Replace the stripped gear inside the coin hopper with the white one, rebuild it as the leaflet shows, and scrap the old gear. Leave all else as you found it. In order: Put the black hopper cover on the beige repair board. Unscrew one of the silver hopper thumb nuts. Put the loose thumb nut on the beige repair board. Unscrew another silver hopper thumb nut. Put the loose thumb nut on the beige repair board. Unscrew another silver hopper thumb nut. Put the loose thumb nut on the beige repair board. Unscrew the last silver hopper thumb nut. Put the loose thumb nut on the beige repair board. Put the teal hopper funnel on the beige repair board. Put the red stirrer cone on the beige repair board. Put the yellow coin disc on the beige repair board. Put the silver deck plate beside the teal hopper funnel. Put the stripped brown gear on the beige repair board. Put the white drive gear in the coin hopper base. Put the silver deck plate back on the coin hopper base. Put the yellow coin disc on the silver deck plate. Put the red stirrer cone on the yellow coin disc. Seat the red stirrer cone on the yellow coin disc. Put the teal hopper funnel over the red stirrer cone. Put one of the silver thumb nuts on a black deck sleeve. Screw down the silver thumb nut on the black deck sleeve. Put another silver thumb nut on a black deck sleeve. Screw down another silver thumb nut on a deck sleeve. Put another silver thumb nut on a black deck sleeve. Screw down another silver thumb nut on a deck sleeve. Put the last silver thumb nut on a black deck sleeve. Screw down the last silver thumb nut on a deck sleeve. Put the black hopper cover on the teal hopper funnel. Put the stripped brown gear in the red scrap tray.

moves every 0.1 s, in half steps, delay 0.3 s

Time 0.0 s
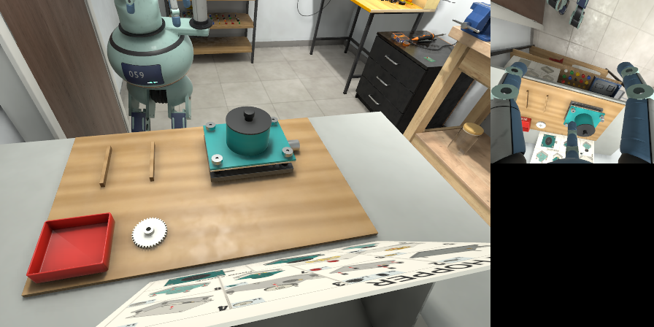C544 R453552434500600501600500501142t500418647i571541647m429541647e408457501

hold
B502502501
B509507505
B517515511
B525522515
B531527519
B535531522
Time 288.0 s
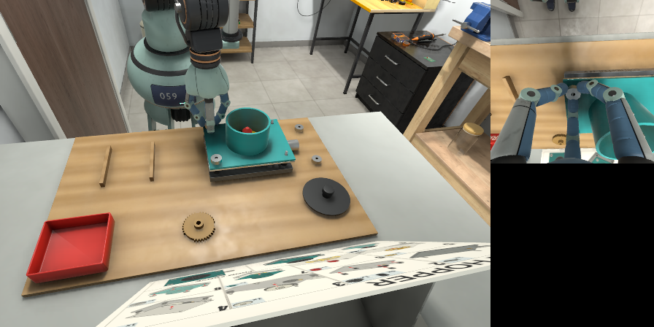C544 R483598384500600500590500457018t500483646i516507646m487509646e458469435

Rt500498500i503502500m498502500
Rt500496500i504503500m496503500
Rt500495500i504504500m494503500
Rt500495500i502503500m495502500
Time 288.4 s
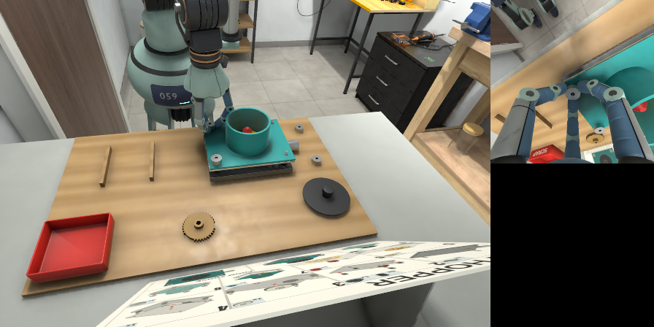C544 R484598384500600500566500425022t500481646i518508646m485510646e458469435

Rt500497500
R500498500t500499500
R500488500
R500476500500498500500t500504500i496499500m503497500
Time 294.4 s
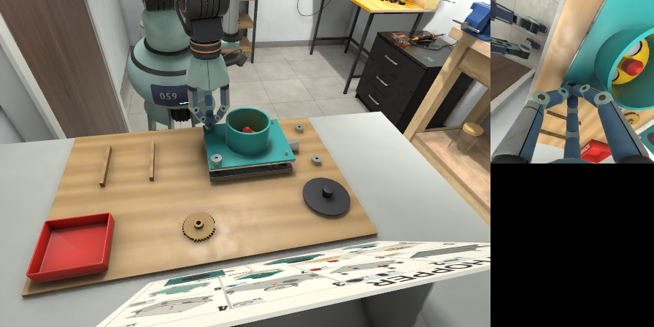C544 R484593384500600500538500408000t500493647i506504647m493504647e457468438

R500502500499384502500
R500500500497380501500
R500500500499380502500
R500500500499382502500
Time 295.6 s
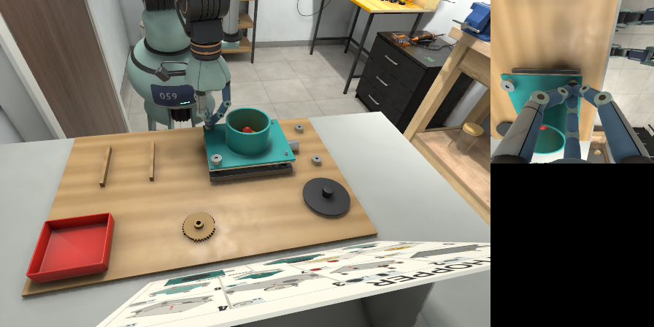C544 R484594384501600500506500600000t500493647i506504647m493504647e456468438

hold
hold
R500512500500550500500
R500524500501600498500
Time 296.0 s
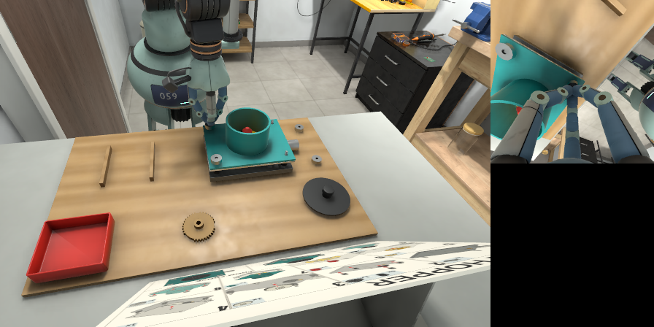C544 R484594384500600500476500597000t500493647i506504647m493504647e457468438

R501518498501616498500
R503518499503618499500t500507496i491495495m508495495
R503518499503620499500i490495495m509495495
R502518501503620499500t500508496i490495495
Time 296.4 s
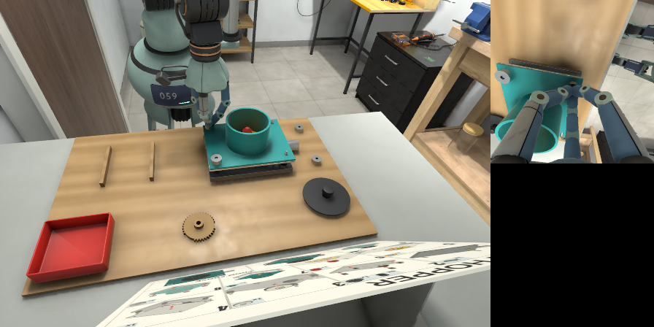C544 R484595384501600500533500594000t500493647i506504647m493504647e457468437

R502518501500620500500m509495495
R503518499500618500500i490495495
R503518499501618498500t500508497i490494495
R503518499503620497500
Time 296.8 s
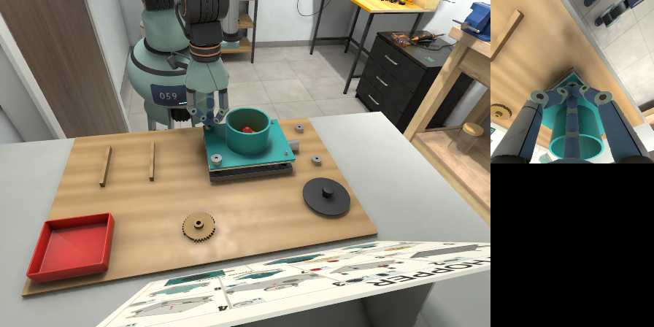C544 R484595384500600500590500543000t500493646i506504646m494504646e457468437

R503518499503620497500
R503518499501620498500
R503518499500618500500
R503518499501620498500
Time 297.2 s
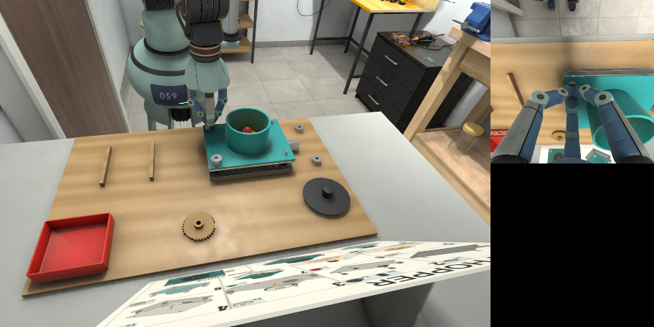C544 R484595384500600500590500457000t500493646i506504646m494504646e457468437

R503518499501622498500
R503518499501622498500
R503518499501620498500
R503518499501620498500
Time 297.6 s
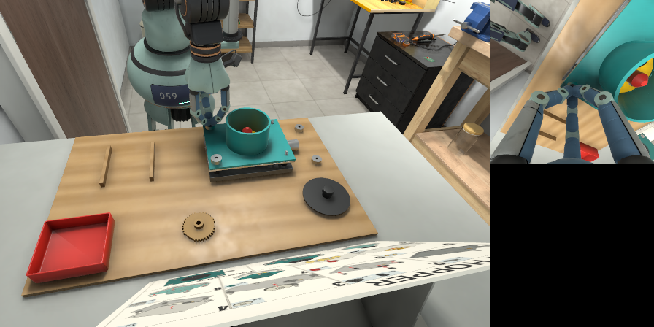C544 R484595384500600500524500403000t500494646i506504646m494504646e457468437

R503518499500620500500
R501518498500618500500
R501518498501620498500
R501518498501622498500
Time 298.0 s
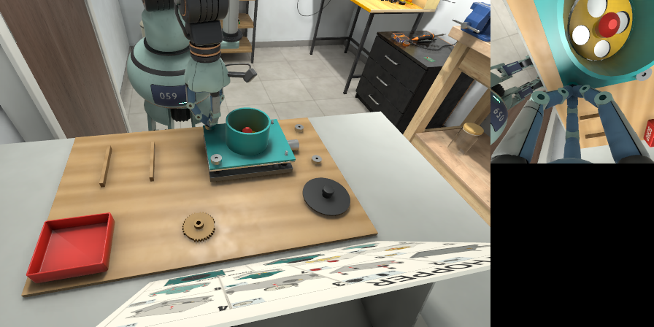C544 R484595384500600500431500428000t500494646i506504647m494504646e457468437

R501518498502618501500
R501518498502618501500
R501518498501618498500
R500514500501602498500i490493495
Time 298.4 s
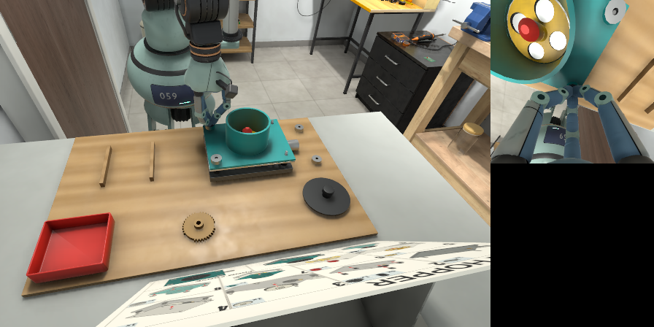C544 R484595384501600500400501498000t500494646i506504646m494504646e457468437

R500496500502522501500
R500478500499432502500
R501478498497390501500t500508496
R499492502499382502500
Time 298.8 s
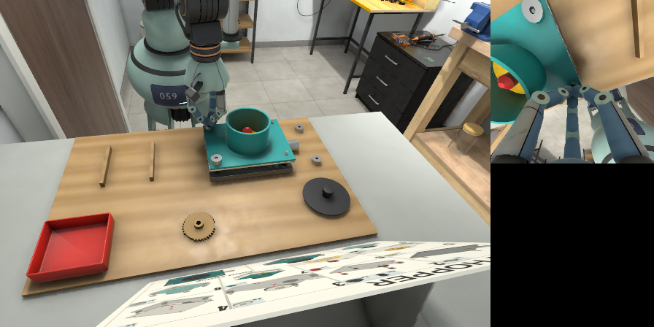C544 R484594384500600500422500562000t500493647i506504647m493504646e457468438

R500502500499380502500
R501504498500382500500
R500504500500382500500
R500504500499382502500
